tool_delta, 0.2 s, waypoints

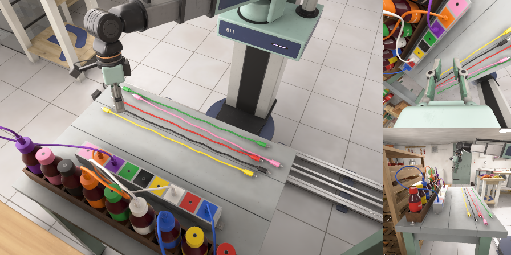R -214 635 564, 1 97 -26, -33 24 91, 27. Base. Camera 1666, -1 80 60, 100 1 0

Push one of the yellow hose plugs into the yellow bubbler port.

R423461527505475524500 B500500500
